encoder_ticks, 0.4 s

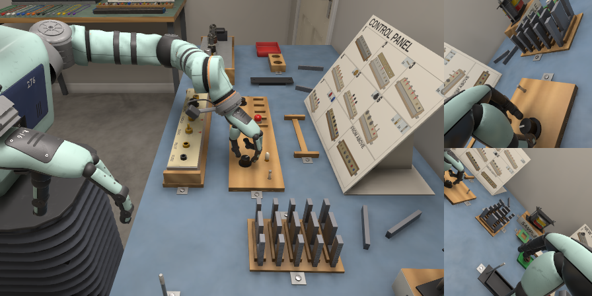R joints 57 140 -26 134 131 -58 52, 397 -331 196, -1 0 -100, 100 0 -1, 81, tips 13 -10 103, 18 89 104, 3 90 105. L joints 89 37 -61 91 79 -85 71, 606 -6 22, 0 0 -100, -90 44 0, 14, tips 12 -21 104, 13 -59 105, 5 -36 62. Torso joints 152. Base. Camera 563 -573 457, -2 81 -59, 100 1 -1
2702,3641,1750,3571,3539,1390,2638,81,13,-10,103,18,89,104,3,90,105,3059,2468,1357,3082,2951,1083,2859,14,12,-21,104,13,-59,105,5,-36,62,152,0,0,2048

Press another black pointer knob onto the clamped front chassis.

2702,3641,1750,3571,3539,1390,2638,81,13,-10,103,18,89,104,3,90,105,3050,2465,1354,3082,2940,1091,2859,7,13,-25,104,13,-53,105,5,-36,62,152,0,0,2048
